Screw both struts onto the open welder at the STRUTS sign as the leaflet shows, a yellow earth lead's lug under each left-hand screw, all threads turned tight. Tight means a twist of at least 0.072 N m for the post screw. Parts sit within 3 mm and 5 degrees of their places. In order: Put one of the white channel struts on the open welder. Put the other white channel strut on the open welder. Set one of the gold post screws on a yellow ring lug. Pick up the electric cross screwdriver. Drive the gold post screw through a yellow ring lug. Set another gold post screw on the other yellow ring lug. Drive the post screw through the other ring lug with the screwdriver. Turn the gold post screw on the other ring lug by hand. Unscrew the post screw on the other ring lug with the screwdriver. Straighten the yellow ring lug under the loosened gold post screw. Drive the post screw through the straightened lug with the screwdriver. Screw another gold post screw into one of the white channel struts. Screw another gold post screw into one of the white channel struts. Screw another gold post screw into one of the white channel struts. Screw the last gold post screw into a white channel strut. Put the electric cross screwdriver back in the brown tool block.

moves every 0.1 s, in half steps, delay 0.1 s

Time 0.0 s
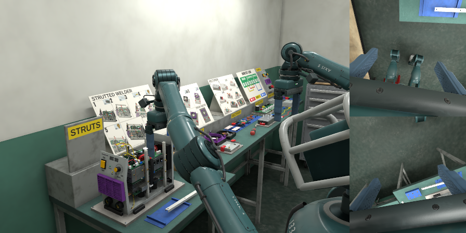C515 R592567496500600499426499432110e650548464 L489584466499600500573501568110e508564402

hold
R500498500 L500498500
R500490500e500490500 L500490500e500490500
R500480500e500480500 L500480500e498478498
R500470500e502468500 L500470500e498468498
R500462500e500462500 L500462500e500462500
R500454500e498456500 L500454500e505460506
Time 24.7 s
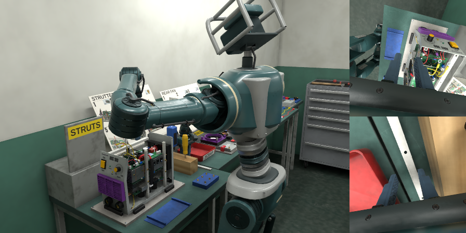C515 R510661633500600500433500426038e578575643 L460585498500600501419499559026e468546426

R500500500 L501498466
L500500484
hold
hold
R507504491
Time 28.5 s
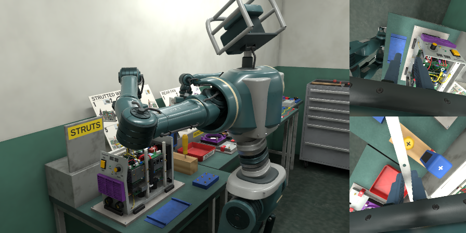C515 R509604620497600492402495480015e582554648 L460584492500600500419500559026e473551421

R459450406496536496500
R458456404498536496500
R456456402500538496500
R456464400502538496500
R454468398502536496500
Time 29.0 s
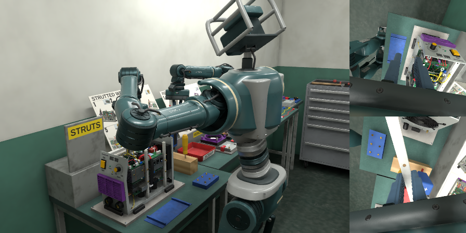C515 R498591595497600491401499513015e562546642 L460584492500600500419500559026e473551421

R454474398504536496500
R456478398504536496500
R456484398506536497500
R454490396506534497500
R454498396506528497500
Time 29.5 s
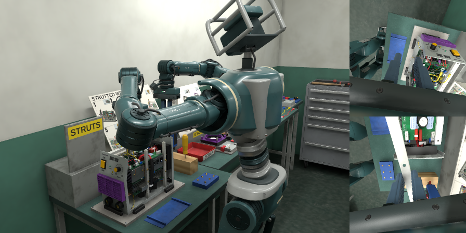C515 R487585568499600496410501545015e539539625 L460585492500600500419500559026e473551421

R454506398504520500500
R456520402504510500500
R461532411
R469546435
R480554460500500502500
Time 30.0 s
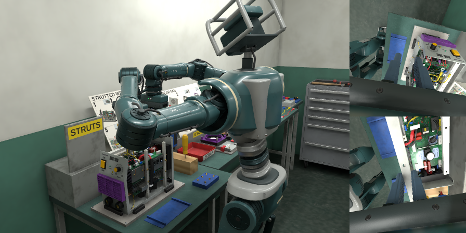C515 R476588542501600501419500558015e523538600 L460585492500600500419500559026e473551421

R490548481
R495536494 L500500500
R500520500
hold
hold
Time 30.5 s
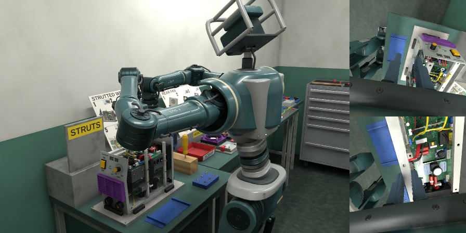C515 R473599536500600502419499558015e520543595 L460585492500600500419500559026e473551421

hold
R494508503
R491520507
R489534507
R491542507
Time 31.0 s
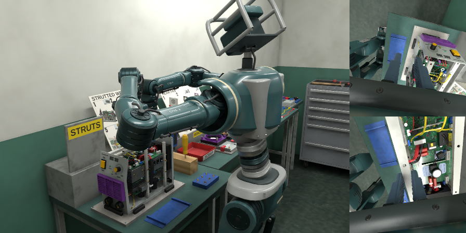C515 R472602537500600501418499558015e520544595 L460585491500600500419500559026e473551421

R494536505
R496524502
R498516500
R500512498
R502512498
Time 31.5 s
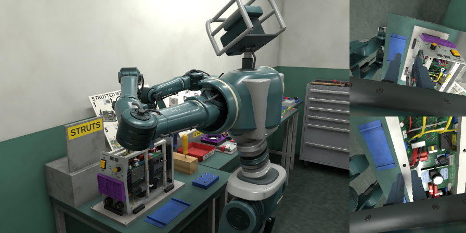C515 R470609538500600501418499558015e519548595 L460585492500600500419500559026e473551421

R500512500
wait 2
R500502500
hold
R500502500500500500511
hold
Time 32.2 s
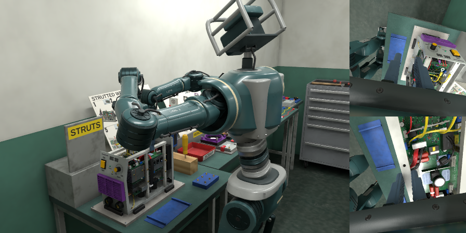C515 R470611538500600501419499558015e519549595 L460585492500600500419500559026e473551421

hold
hold
R500498500
R500488500
R500476500
R502460502500500500497
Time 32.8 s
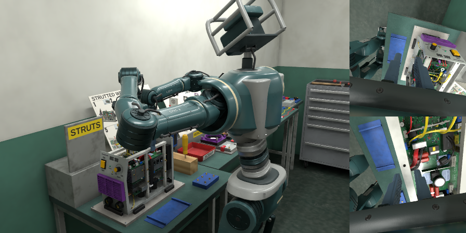C515 R470610538500600502419499558026e519549595 L460585492500600500419500559026e473551421

R505450506498500500497
R514444517494500503500
R525448530490500505500 L500500502
R543460548483498510500 L501498512
R558476563477498514500 L503498526498498500500
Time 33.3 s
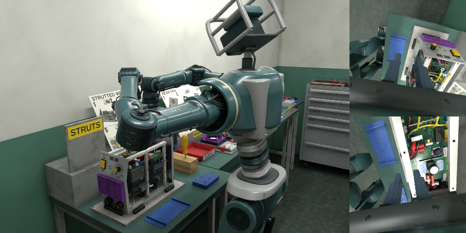C515 R473598541498600498419500558023e522543601 L460585492500600500419500559026e473551421

R571494569473498515500 L505498548498492500500e467460533
R577510569469498515500 L508498562500484502540e462450544
R577526567467498515500 L508498565502474502500
R579536565469500515500 L510498563502466502500
R576542559471500515500 L508498562500462500500
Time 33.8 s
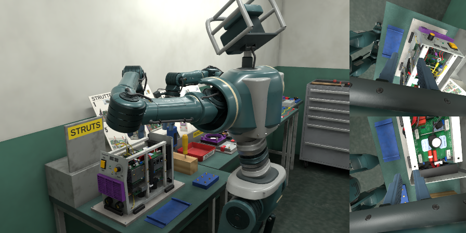C515 R491597558485595473417503556023e546550633 L461584504499600500413499549041e465542430

R576548555473500515500 L508498558500460502500
R573556551475504514500 L509498553502460502500
R573560549479506514500 L509498553502460502500
R571566545481508514500e650528509 L509498553502460502500
R566570542483508516500 L509498555502460502500
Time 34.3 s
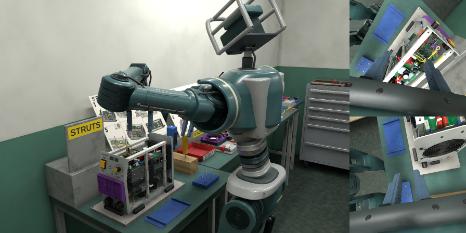C515 R510610572471583452418505557023e585565647 L463584519497600500401497516066e457533444

R564576538485510515500 L509498553502460502500
R561582532486510517500 L511498553502460502500e492466557
R555588527486510517500 L511498553502460502500
R549592523487508515500 L509498555502460502500
R538592516493506511500 L511500555502460502500
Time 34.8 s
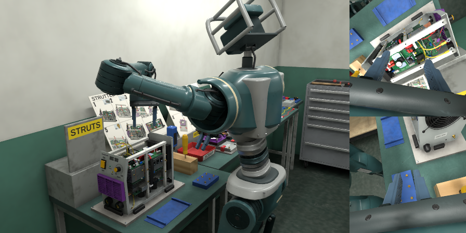C515 R526630581455569443423502563023e616569643 L466583533495600500402496479066e454524459

R529588511497504506500 L511500553502460502500
R517576506 L511498553504462502500
R508562503 L511498553504462502500
R502544500502500500500 L513500555502460500500
R500532500 L513500553502460500500
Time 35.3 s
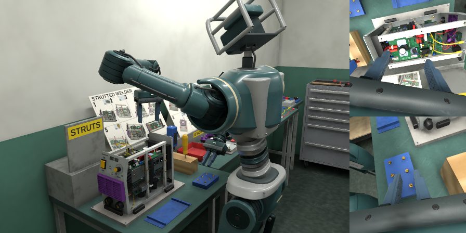C515 R532651584449563442425501566023e619575640 L469583547494600501416495446066e453519475

R500518502 L513500553504460500500
L513500553504460500500e513482555
L513500553502460500500
L513500555502462502500
L515502555502462500500
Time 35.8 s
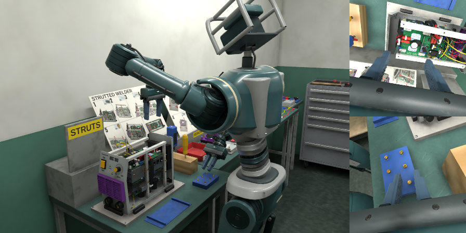C515 R532655584449564442425500566023e618577640 L472583561494600500441497419066e456515490

L515502553504460500500
L515502553504460500500
L515502553502460498500
L515504553502462498500
L515504553502462500500
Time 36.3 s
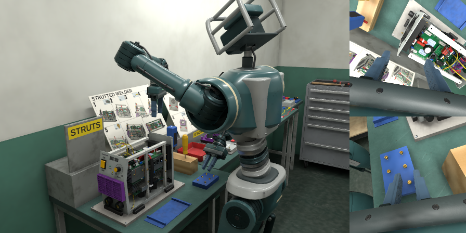C515 R532655584449564442425500566023e618577640 L476583576494600500474498404066e461514504

L517504553502460500500
L517504553502460498500
L517506553502460498500
L517508553502460498500
L517510553502462498500
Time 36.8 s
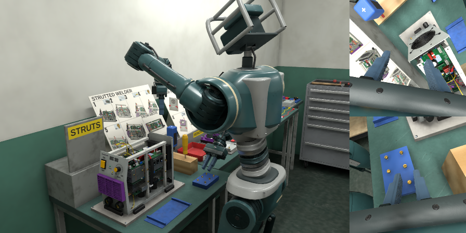C515 R532655584449564442425500566023e618577640 L480584590495600499509500400066e467515518

L517510553502462498500
L517512553502460498500
L519512550502460498500
L519516548502460500500
L519518548502460500500
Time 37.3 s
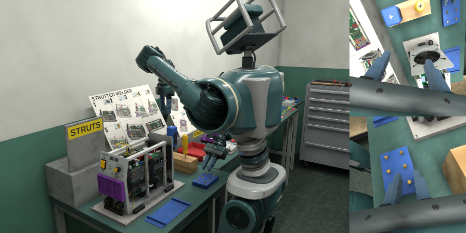C515 R532655584449564442425500566023e618577640 L485587603497600499544501410066e475519531

L517522549502462498500
L517528549502462498500
L517538547500464500500
L518548542500468500500
L513558531500476500500
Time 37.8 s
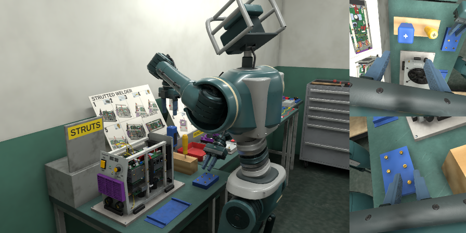C515 R532655584449564442425500566023e618577640 L489594616498600499572501431066e485527542

L508562521502484500500
L503552510
L502534504e494526503
L500516500
L500506500
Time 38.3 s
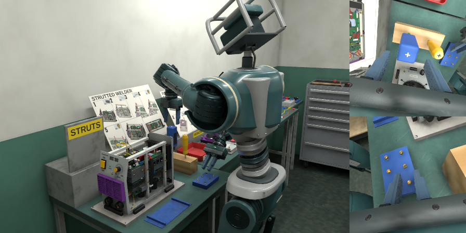C515 R532655584449564442425500566023e618577640 L491607621499600500581501441066e488537547

hold
hold
R500508498 L500510500
R502516498 L498520500
R502520498 L498538500
R500518502 L498550500
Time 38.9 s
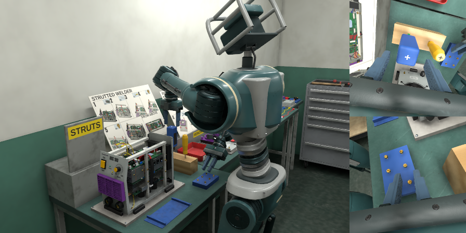C515 R533657583449564442425500566023e618578640 L491610621499600500580501441066e488539548

L500562500e496548504
R498504500 L500568502
L500562500
R500500500 L500550500500500500500
Re500500498 L500536500e502532502
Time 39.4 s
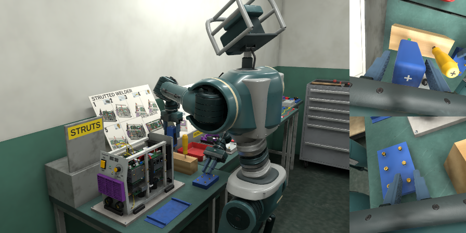C515 R532659583449564442425500566023e617580639 L491625621499600500580501441066e488550549

Re496496502 L500526500e502528500
hold
L500504500
hold
R500500500500500500477 L500500500500500500460
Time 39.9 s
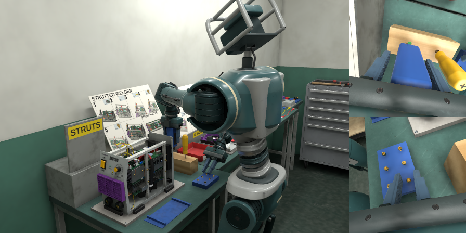C515 R532659583449564442425500566023e617580640 L491631621499600500580501441066e488555549

L500500500500500500460
L500500500500500500460
L500500500500500500460
L500500500500500500460
L500500500500500500490
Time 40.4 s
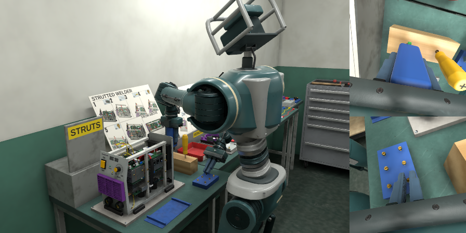C515 R533659583449564442425500566008e617580640 L491631621499600500580501441042e488555549

L500500500500500500490
L500500500500500498490
hold
hold
L502500500500500500500
hold
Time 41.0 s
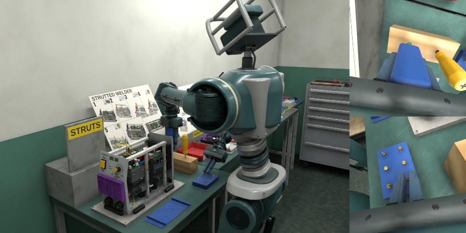C515 R532659583449564442425500566008e617580640 L491631621499600500580501441042e488555549

hold
L500488500
L502474500
L500452500
L500436498
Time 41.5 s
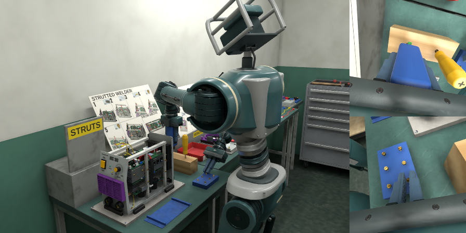C515 R532659583449564442425500566008e617580640 L491629621499600500580501440042e488554549

L500428500
L500424498
L498416498498506500500
L495406494500512500500
L493408491500522500500
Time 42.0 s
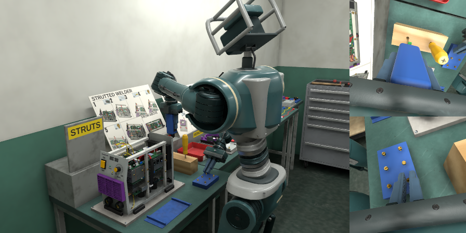C515 R532659583449564442425500566008e617580640 L491611621499600500580501439042e486543547

L490418485500532500500
L488432483500538500500
L486442481500540500500
L482446478500538500500
L481450474500538500500
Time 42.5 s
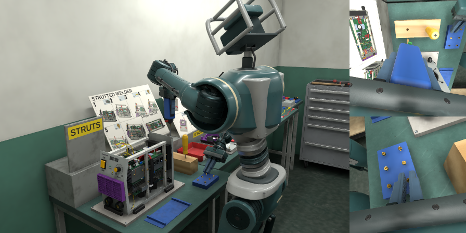C515 R532659583449564442425500566008e617580640 L488591617499600500560501420042e482532542

L481452470500540500500
L479454468500540500500
L477456466500540500500
L474460464500538500500
L474464462500538500500
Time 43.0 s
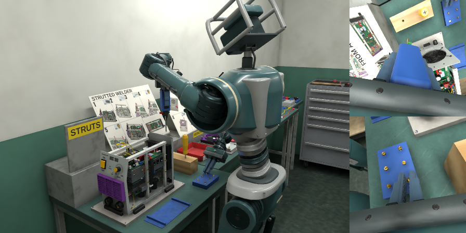C515 R532659583449564442425500566008e617580640 L483579609499600500527500404042e476525534

L472466461500540500500
L472468459500540502500
L472470459500538500500
L472474457498538500500
R500498500 L470476457498540500500
